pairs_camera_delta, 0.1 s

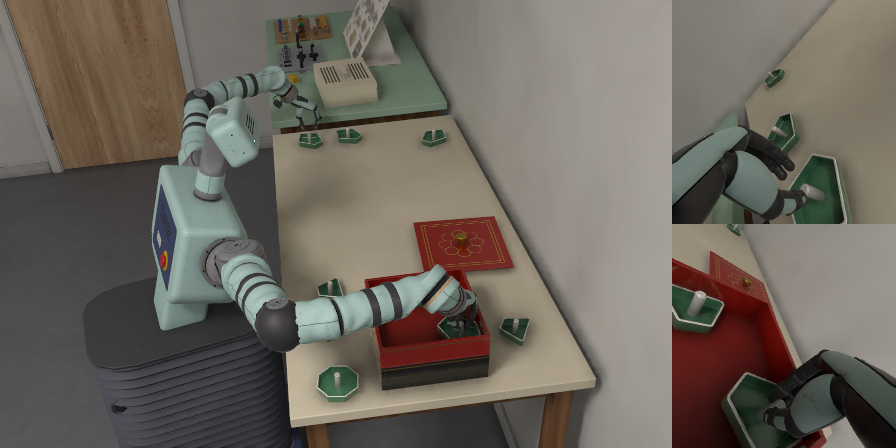R 258 207 1432, 9 79 61, 71 -48 51, 5, tips 13 28 105, 18 46 106, 3 46 105. L -90 -329 2330, 7 82 57, -99 13 -7, 22, tips 12 -22 104, 18 -57 105, 4 -56 106. Base. Camera 1924, -7 -82 -57

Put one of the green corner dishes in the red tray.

R: position x=+4 y=+9 z=+3 rotation rx=+0.0 ry=+0.1 rz=-0.1 grip=-5 thumb thumb_x=+1 thumb_y=+8 thumb_z=-2 index index_x=-1 index_y=-5 index_z=-2 middle middle_x=+0 middle_y=-2 middle_z=-1 | L: position x=+0 y=+0 z=+0 grip=-1 thumb thumb_x=+1 thumb_y=-1 thumb_z=+0 index index_x=+0 index_y=+1 index_z=+0 middle middle_x=+0 middle_y=+0 middle_z=+0 | base forward=+0 left=+0 turn_left=+0.0
